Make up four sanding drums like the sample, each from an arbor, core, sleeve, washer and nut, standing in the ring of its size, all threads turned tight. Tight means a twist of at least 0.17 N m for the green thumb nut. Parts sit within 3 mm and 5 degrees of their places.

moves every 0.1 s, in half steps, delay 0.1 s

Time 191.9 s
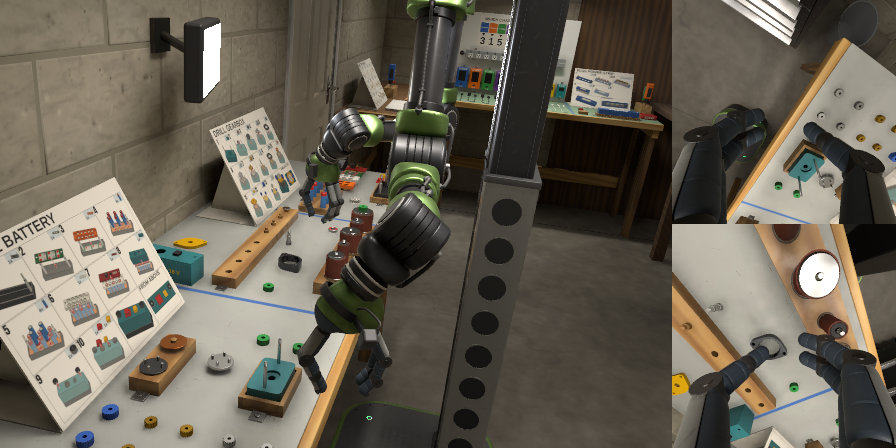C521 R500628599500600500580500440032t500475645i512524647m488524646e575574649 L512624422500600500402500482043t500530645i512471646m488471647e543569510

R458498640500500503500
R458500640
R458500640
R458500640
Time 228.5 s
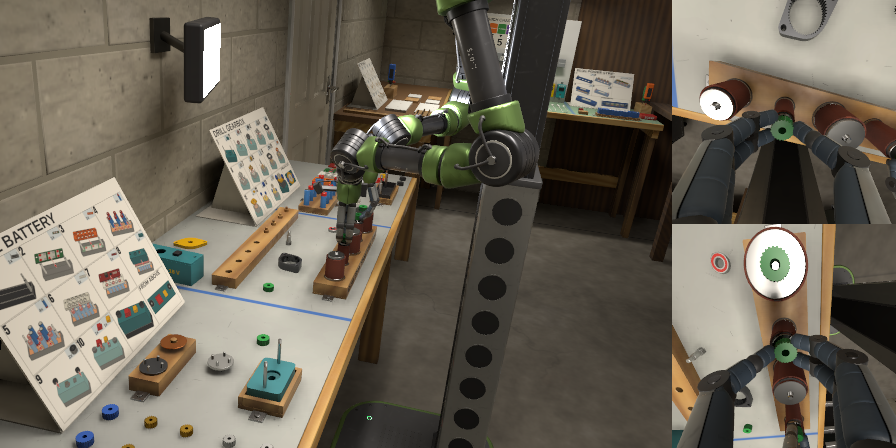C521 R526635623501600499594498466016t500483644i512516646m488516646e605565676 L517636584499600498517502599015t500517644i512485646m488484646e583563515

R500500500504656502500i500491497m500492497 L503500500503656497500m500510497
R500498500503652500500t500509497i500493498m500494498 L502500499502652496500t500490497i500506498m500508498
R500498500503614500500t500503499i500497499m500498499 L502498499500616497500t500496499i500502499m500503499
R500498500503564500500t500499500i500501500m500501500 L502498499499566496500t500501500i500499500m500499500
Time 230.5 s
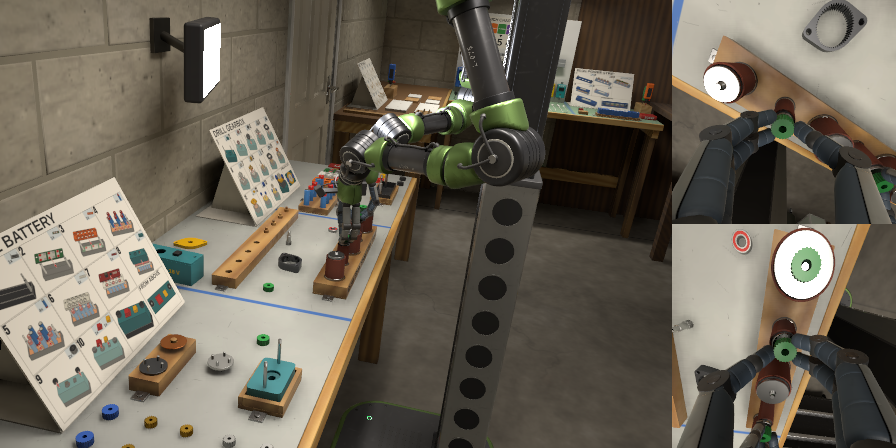C521 R526635622501600500600499493016t500483645i512516646m488515646e607564677 L517636583500600498490502599016t500518644i512484646m488484646e583562512

R498500501501646502500t500511496i500492498m500494498 L503500503504646499500t500490497i500507498m500507498
R498500501501654502500t500509496i500494498m500495498 L501500502503654497500t500489496i500508497m500507497
R501500502501656502500t500510496i500492498m500494498 L500500500503658497500
R501500502503652500500t500509497i500493498m500495498 L502498499500654497500t500491497i500507498m500507498
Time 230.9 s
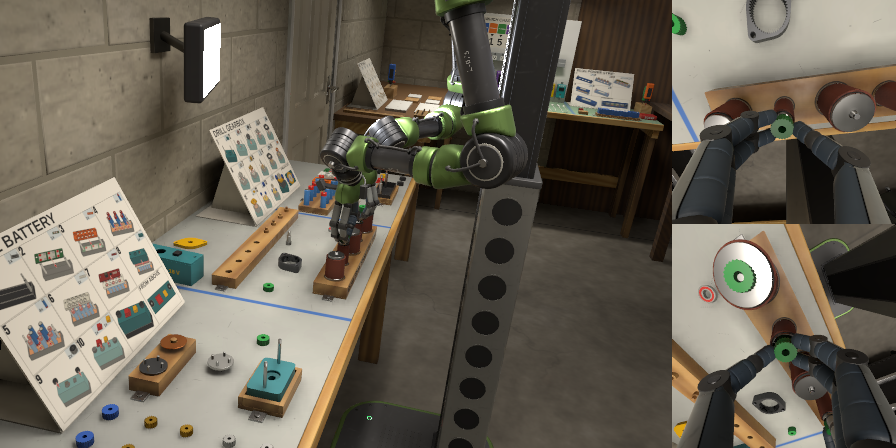C521 R526635623500600499573499432016t500483644i512516646m488515646e599568674 L517636584499600499554502584015t500517644i512484646m488485645e580566520

R503498500503614500500t500503499i500497499m500498499 L502498499500616497500t500497499i500503500m500502500
R500498500504564499500t500499500i500501500m500501500 L503498500499566496500t500501500i500499500m500499500
R502498499502490499500t500498500i500502500m500502500 L501498502499490496500t500502500i500498500m500498500
R500498497502426499500t500497500i500503500m500503500 L501498502499426498500t500503500i500497500m500497500
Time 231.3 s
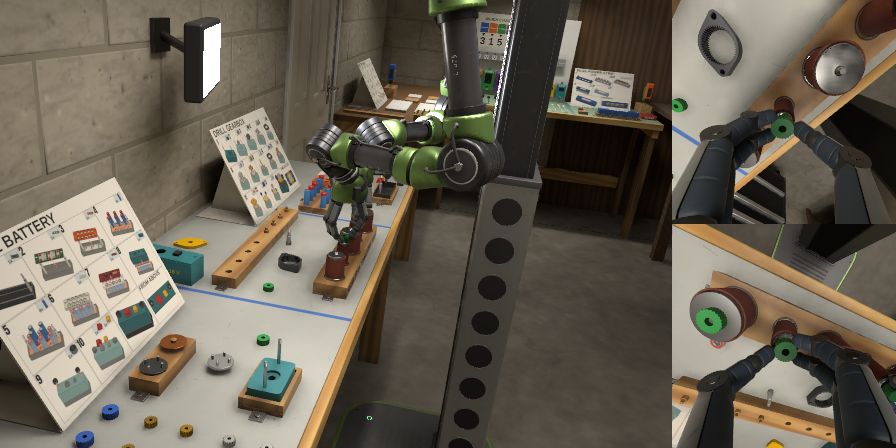C521 R526635623499600500525500403018t500482645i512518646m488516646e593571666 L517636584499600500591501541018t500519645i512483646m488484646e571570525

R502498499500380500500 L501498502500380500500
R500496497500356500500t500498500 L501496502500356500500
R500496500500346500500i500501500m500502500 L500496500501348502500
R499494498500346503500i500501500m500502500 L500494500501346502500t500501500i500498500m500498500
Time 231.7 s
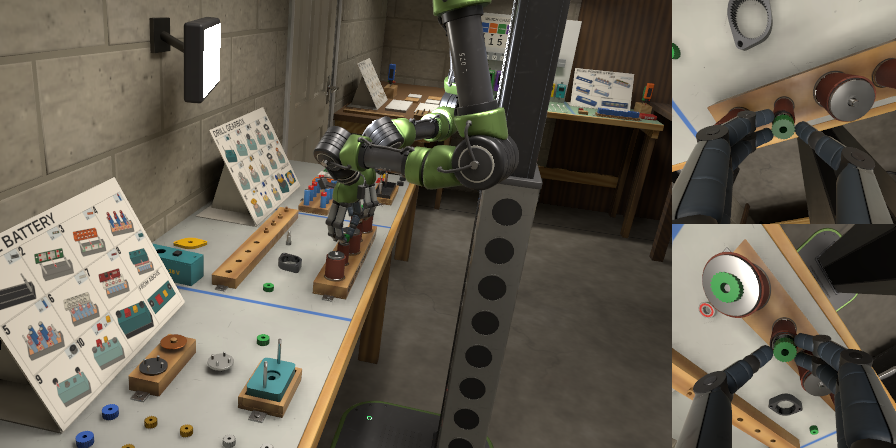C521 R526635622501600500574499432023t500479645i512520646m488519646e597569671 L517636584500600499553501585023t500521645i512481646m488481646e577567522

R499496498500356503500t500499501m500503501 L499496498501358502500
R499496498498372504500t500498501i500501501 L500496500504372502500i500498500m500498500
R497496497498388504500t500502501i500498501m500498501 L498496501504388505500t500498501i500503500m500502501
R496498498497420505500t500505500i500496500m500495500 L500498503504420505500t500497501i500504500m500503501
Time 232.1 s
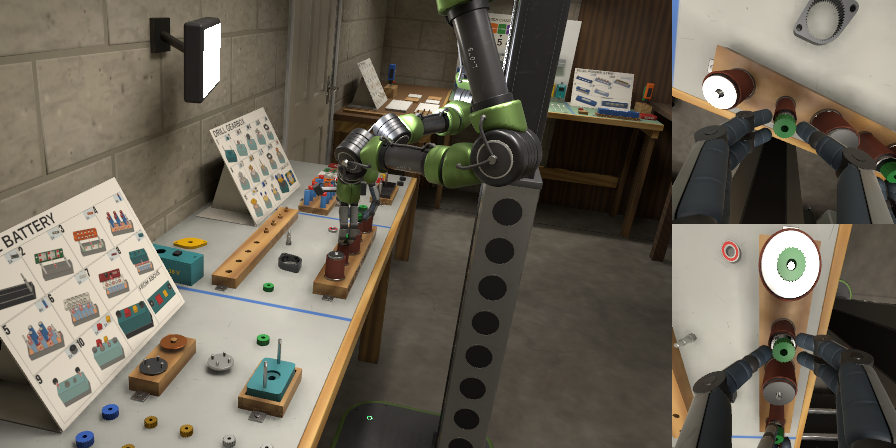C521 R527635622502600501600498508026t500478646i512521647m488521647e609564676 L517635583501600498474502597025t500522645i512479646m488480646e582561510

R496500498i500494500 L498500504t500496500i500504500
R497500500497480503500t500501499i500498499m500499499 Lt500499500i500499500m500501500
Rt500504498i500496498m500497498 Lt500497499i500501500m500502499
Rt500508497i500493497m500494498 Lt500492497i500505498m500506498
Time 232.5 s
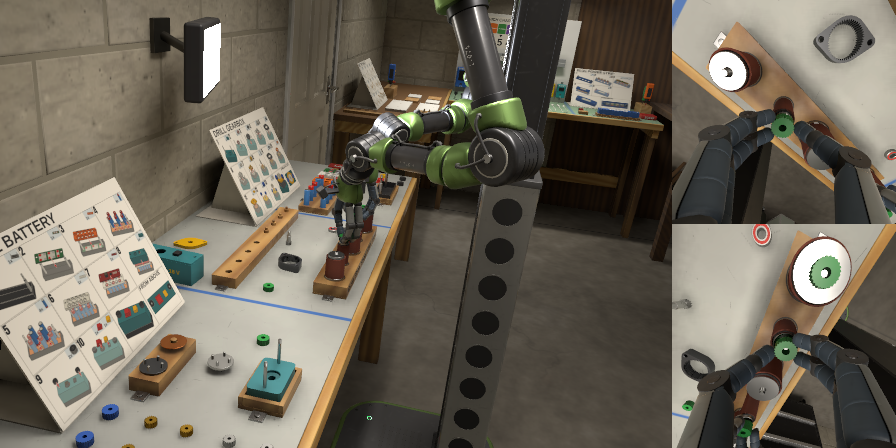C521 R526635622500600500596500528019t500482645i512518646m488517646e613563674 L517635584500600499456500590020t500519645i512482646m488482647e580560505

Rt500510496i500491497m500492498 Lt500488495i500510497m500509497
Rt500507498i500494498m500495499 Lt500492497i500507498m500507498
Rt500507498i500493498m500495499 Li500507498
R500500500500504500500m500495498 L500500500500504500500t500492498i500507498m500507498
R500502500500528500500m500494498 L502500499500528500500i500508498
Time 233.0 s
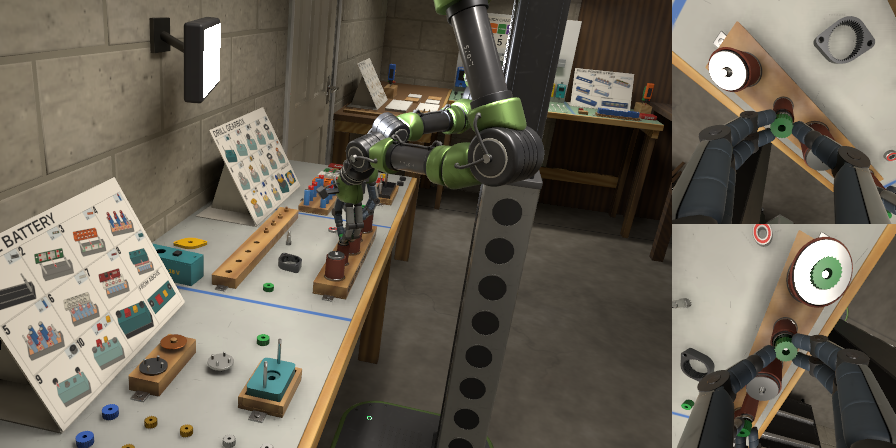C521 R526635622500600500596500528016t500483644i512517646m488516646e613563674 L517635584500600499456501590016t500517644i512483646m488484646e580560505

R500502500500558500500 L502502499500556500500t500491497
R500502500500584500500 L502502499500584500500
R500502503500610500500t500509497i500492498 L501502502502610499500t500489496i500508497m500508497
R500502503501632502500t500510496m500494498 L501502502502632499500t500488495i500509497
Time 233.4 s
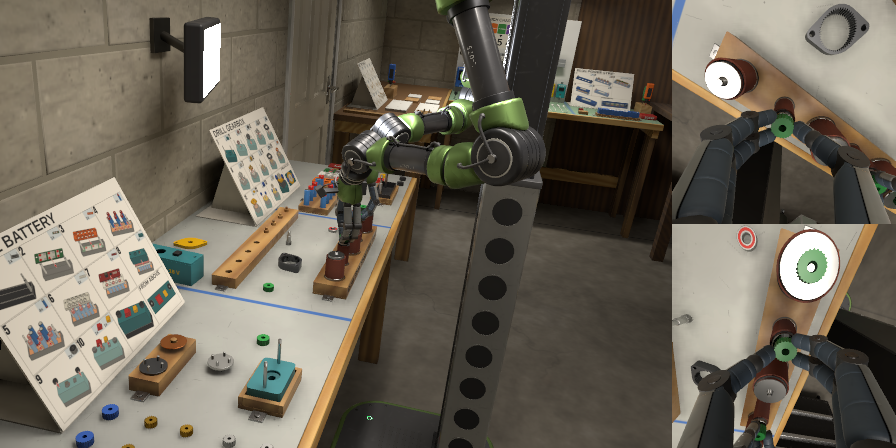C521 R526635622501600500600499500016t500483645i512516646m488515646e607564677 L517635584500600498482501598015t500517645i512484646m488485646e583562512

R500502503501646502500t500512496i500491497m500493498 L501502502503648497500
R500502500503654500500t500512495m500492497 L501500502503654497500m500508497
R501502502503656500500 L500500500502658496500
R503500500503652500500t500510496i500492497m500494498 L502500499500652497500t500491497i500508498m500507498
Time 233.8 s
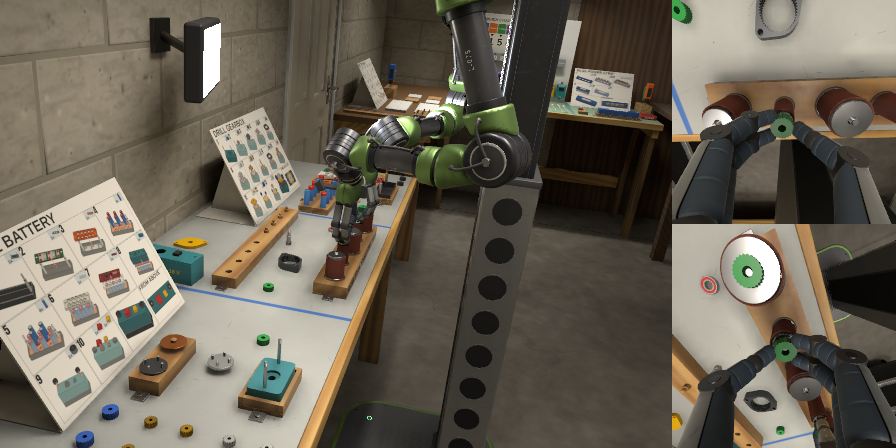C521 R526635623500600499580499440015t500483644i512516646m488515646e600568674 L517636584499600499546501589015t500516644i512484646m488485646e580566520

R503500500504616499500t500503499i500497499m500498499 L502500499500616497500t500497499i500503499m500503499
R503500500503566497500t500499500i500501500m500501500 L502500499500566497500t500501500i500499500m500499500
R502500499502492499500t500498500i500502500m500502500 L502500499500492497500t500502500i500498500m500498500
R500500497502426499500t500497500i500503500m500503500 L500500500499426498500t500503500i500497500m500497500
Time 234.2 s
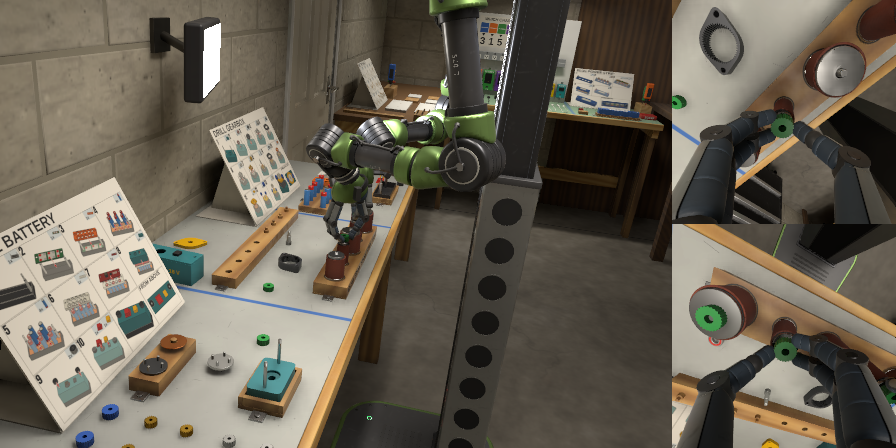C521 R526635623499600500526500403017t500482644i512517646m488516646e593571666 L517635584499600500591501542017t500518645i512483646m488484646e571570525

R502498499500380500500i500503500m500503500 L501498502499378498500i500497500m500497500
R500496500500356500500t500498500 L501496502500356500500
R500496500500348500500 L501494502500348500500
R500494497500346503500i500501500m500502500 L500494500501346502500
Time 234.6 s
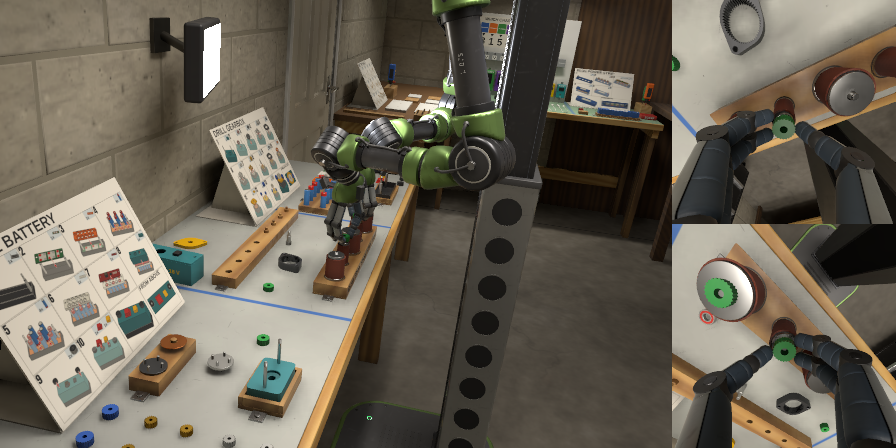C521 R526636622501600499567499425023t500479644i512520646m488518646e597569671 L517636584500600499562501579023t500521645i512480646m488481646e577567522

R500496497500356503500i500501500 L499496498501358502500
R499496498498372504500t500499501i500501500m500502501 L499498498503372503500
R499496498498388504500t500501501i500497500m500499501 L498498501504388505500t500499501i500503501m500502501
R496498498498420504500t500503501i500496500m500497501 L498498504505420503500t500502501i500504501m500504501
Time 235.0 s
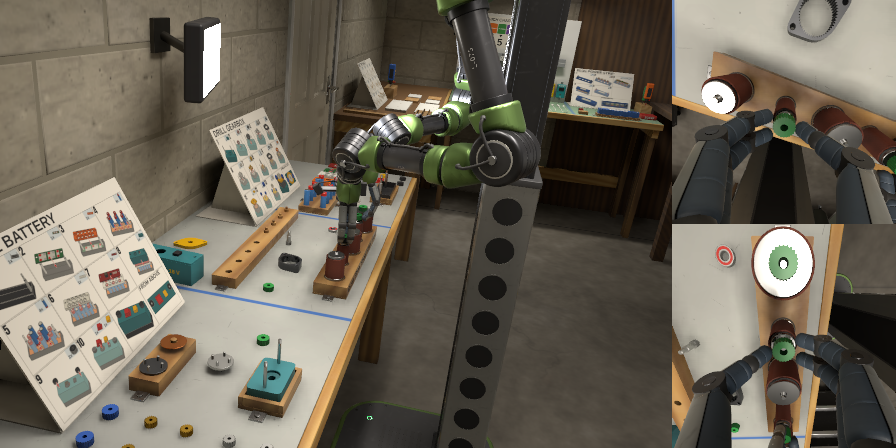C521 R527635622502600501600498501026t500478645i512521646m488521646e609564676 L517635583501600497482503598024t500521645i512480646m488481646e582561510

R496500498498456504500t500504500i500496500m500496500 L498500504505458503500i500505500
R497502500497508503500t500505500i500496500m500496500 L500502503503508503500t500496499i500503499m500503499
R500504503498550501500t500503499i500498499m500498499 L500502500501550502500t500490497i500506497m500505497
R500504503498584501500t500506497i500495498m500496498 L501502502500582500500t500485495i500509496m500509496
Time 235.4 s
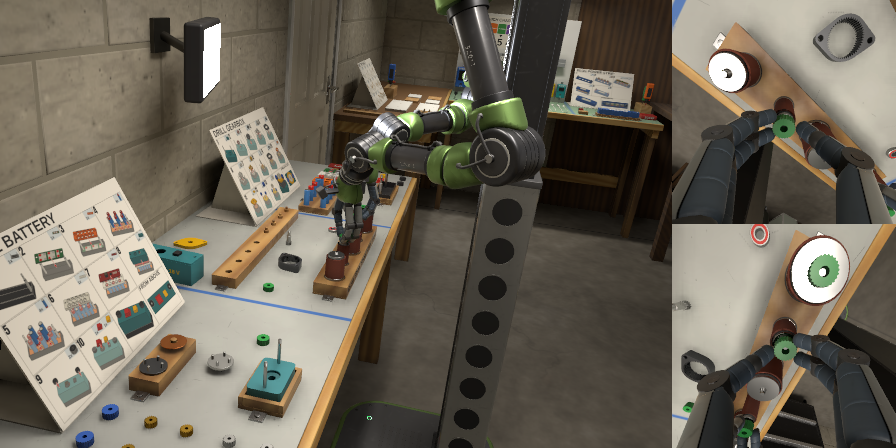C521 R526635622500600501597500525019t500481646i512518647m488517647e612563675 L517635584500600500459500591021t500522645i512484647m488484647e581560506

R500502503500610500500 L501502502500610500500t500489496
R498502501501632502500t500507497m500496499 L501500504502632499500t500488496m500508497
R498500501501646502500t500508497i500495499m500496499 L501500502502648499500i500508497m500509497
R498500501501654502500t500510497i500494499m500495499 L501500502503654497500
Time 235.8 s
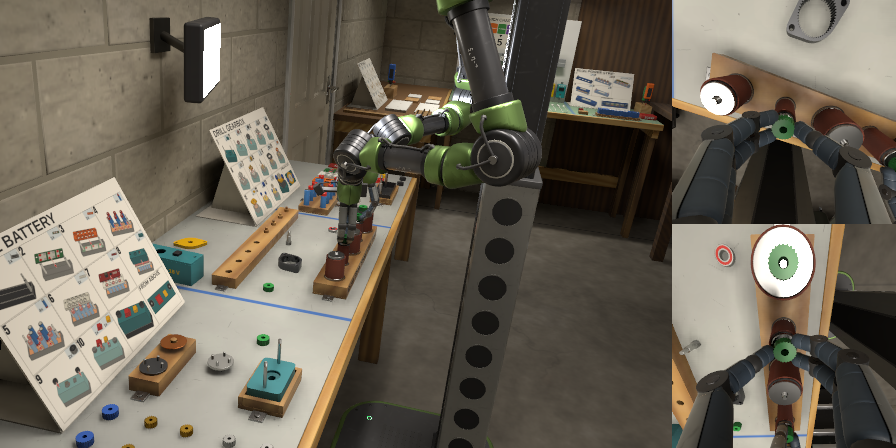C521 R526636622501600499597499475017t500482644i512517646m488515645e605565677 L517636583499600498507502600015t500518644i512485646m488485646e583563515

R501500502501656502500t500511496i500493498m500494498 L503500500503656497500
R501500502503652500500t500509497m500495498 L502498499502652496500t500491497i500507498m500507498
R503500500503614500500t500503499i500497499m500498499 L503498497499616496500t500496499i500503499m500503499
R502498499504564499500t500499500i500501500m500501500 L502498499499566496500t500501500i500499500m500499500
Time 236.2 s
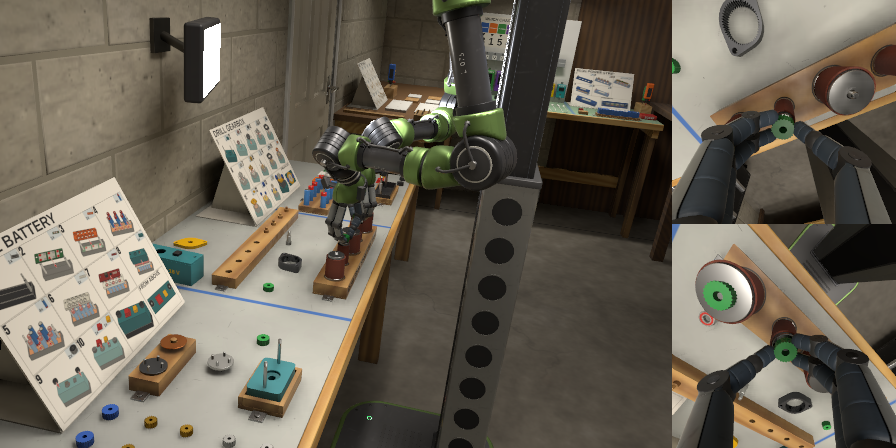C521 R526636623500600498549499413016t500483644i512517646m488515645e595570669 L517636584498600500577501564015t500518644i512485646m488485646e574568523

R502498499502490499500t500497500i500502500m500502500 L502498499499492498500t500502500i500498500m500498500
R500498497502426499500t500497500i500503500m500503500 L501498502499426498500t500503500i500497500m500497500
R502498499500380500500i500502500m500502500 L503498500500380500500
R502496499500356500500 L501496502500356500500
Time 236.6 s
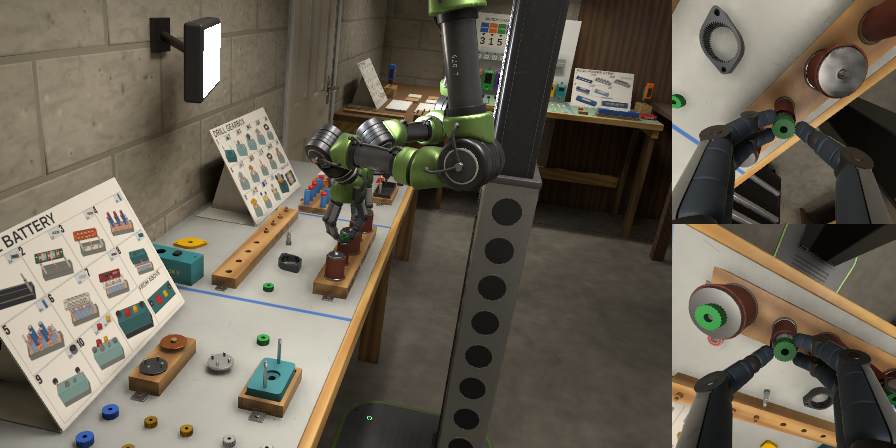C521 R526636623500600500536500407021t500480644i512519646m488517645e593571667 L517636584500600500586500552020t500521645i512483646m488483646e572569525

R502496499500346500500i500501500m500503500 L503496500501348502500
R500494497500344503500t500499501i500502501m500504501 L500496500501346502500i500498500m500498500
R499496498500356503500t500498501i500502500 L500496500501356502500i500497500m500497500
R499496498498372504500 L497496500504372502500t500501501
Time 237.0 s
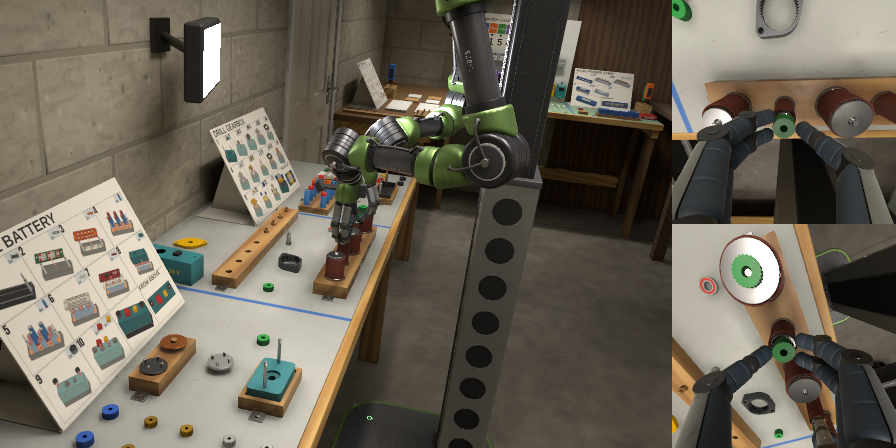C521 R527635622502600500591498458024t500479645i512520646m488520646e602567675 L517636584500600498526502597023t500522645i512481646m488481646e581565518

R497496497498388504500t500502500i500497500m500498500 L498496501504388505500t500498501i500502501m500502501
R496498498497420505500t500504500i500496500m500495500 L497498503505420503500t500496501
R496500498497456505500t500504500i500496500 L498500504504458505500t500495500i500504501m500504501
R497502500497508503500t500499500i500495500m500496500 L498502501503508503500t500498499i500501500m500501500
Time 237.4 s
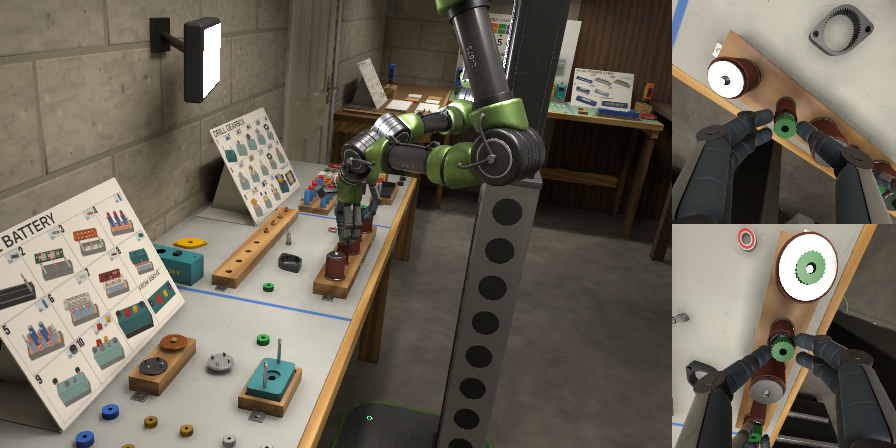C521 R527635622501600501597499523022t500480645i512519646m488518646e612563675 L517635583501600499460501592022t500520646i512481647m488481647e581560506

R498502501498550501500t500503499i500497499m500498499 L500502500500550500500t500495498i500503499m500503499
R498502501500584500500t500508497i500494498m500496498 L500502500500582500500t500491496i500506497m500506497
R498500501500610500500m500496498 L501502502500610500500t500487494i500509496m500509496
R498500501501632502500t500509497i500495498m500496498 L503502503502632499500i500507497
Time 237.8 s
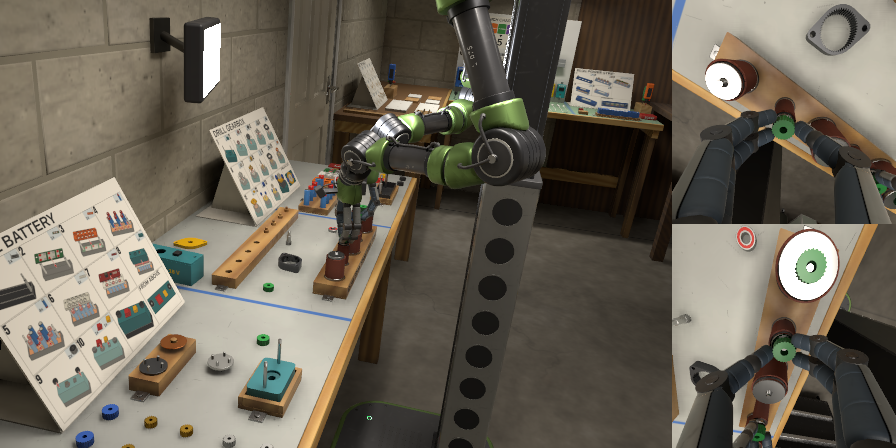C521 R527636622501600500600499500017t500481645i512516646m488515645e607564677 L517636583500600498482502598016t500518645i512485645m488484646e583562512

R498500501501646502500t500510497i500494498m500495498 L504500502502648499500t500487495i500507498m500509497
R500500500503654503500t500509497m500495499 L503498500503654497500t500488496
R500498500501656502500t500509497i500493498m500494499 L503498497503658497500
R501498502503652500500t500508497i500494498m500495498 L503498497502652496500t500491497i500505498m500508498
